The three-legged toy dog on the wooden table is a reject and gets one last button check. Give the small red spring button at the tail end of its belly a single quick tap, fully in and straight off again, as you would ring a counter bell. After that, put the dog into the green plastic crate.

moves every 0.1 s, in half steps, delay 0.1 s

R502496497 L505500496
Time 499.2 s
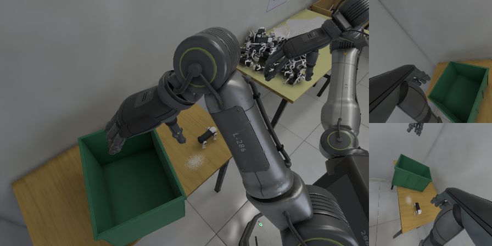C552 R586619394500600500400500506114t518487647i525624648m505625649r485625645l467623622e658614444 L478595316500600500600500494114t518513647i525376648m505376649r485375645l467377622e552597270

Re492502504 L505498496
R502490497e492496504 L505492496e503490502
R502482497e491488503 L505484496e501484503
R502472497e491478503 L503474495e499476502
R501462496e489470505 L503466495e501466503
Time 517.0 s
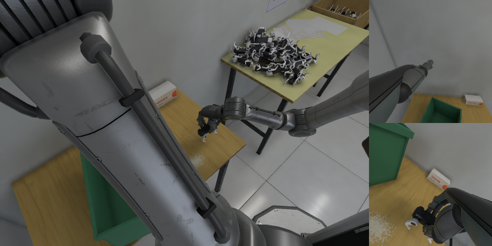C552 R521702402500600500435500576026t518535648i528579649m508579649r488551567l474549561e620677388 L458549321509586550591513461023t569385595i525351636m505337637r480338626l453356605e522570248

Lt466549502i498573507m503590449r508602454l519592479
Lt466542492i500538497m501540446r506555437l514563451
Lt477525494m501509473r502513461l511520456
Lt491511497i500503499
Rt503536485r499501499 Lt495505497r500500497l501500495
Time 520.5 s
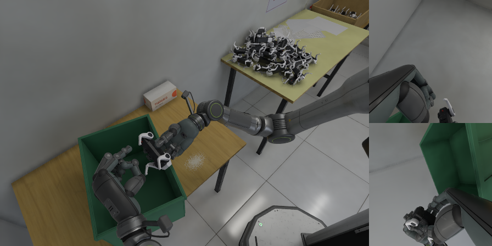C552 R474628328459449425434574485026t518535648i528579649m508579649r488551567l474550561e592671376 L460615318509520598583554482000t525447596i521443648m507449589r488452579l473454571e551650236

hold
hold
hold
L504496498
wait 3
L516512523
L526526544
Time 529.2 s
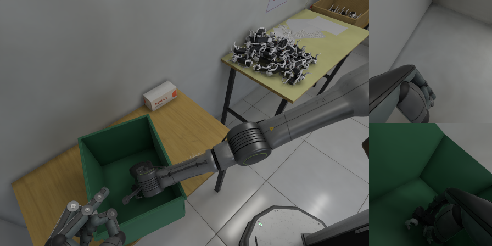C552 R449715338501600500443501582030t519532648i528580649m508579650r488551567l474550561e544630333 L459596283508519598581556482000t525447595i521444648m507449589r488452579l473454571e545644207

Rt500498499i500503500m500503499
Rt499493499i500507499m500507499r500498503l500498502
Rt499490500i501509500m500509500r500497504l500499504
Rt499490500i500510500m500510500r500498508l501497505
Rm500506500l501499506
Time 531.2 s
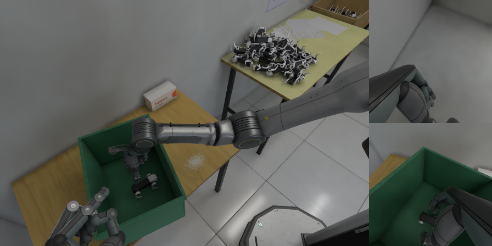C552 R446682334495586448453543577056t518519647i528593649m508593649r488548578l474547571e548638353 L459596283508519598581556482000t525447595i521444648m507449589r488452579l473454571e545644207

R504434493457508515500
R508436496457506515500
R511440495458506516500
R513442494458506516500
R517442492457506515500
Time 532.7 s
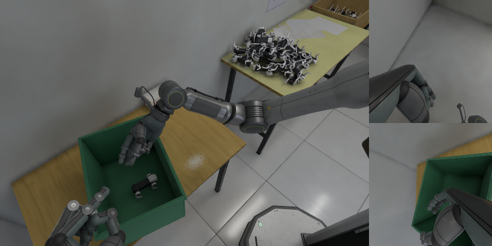C552 R451644328471527408445574540056t518519647i528593649m508593649r488548578l474547571e560649375 L459596283508519598581556482000t525447595i521444648m507449589r488452579l473454571e545644207

hold
hold
hold
hold
hold
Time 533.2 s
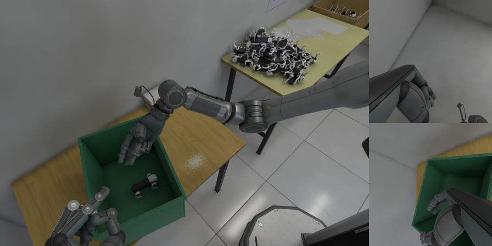C552 R451644328471527408445574539056t518519647i528593649m508593649r488548578l474547571e560649375 L459596284508519598581556482000t525447595i521444648m507449589r488452579l473454571e545644207

hold
hold
hold
hold
hold
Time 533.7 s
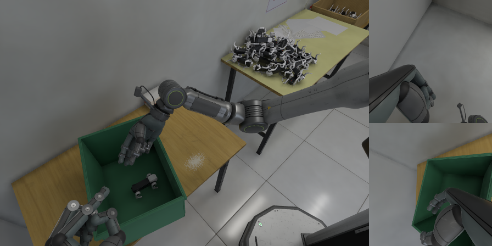C552 R451644328471527408445574539056t518519647i528593649m508593649r488548578l474547571e560649375 L459596284508519598581556482000t525447595i521444648m507449589r488452579l473454571e545644207

done
